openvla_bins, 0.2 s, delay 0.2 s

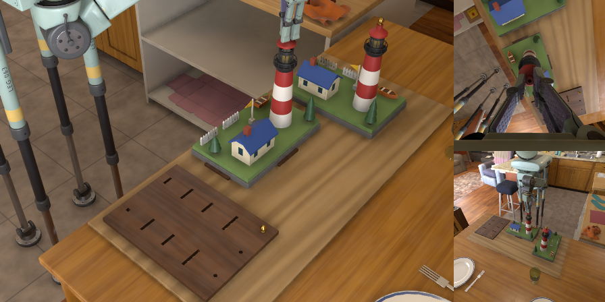R 141 -279 1318, 0 74 68, 44 61 -66, 14. Base. Camera 996, 0 -74 -68

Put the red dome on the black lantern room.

128 131 130 128 128 128 19 128 128 128
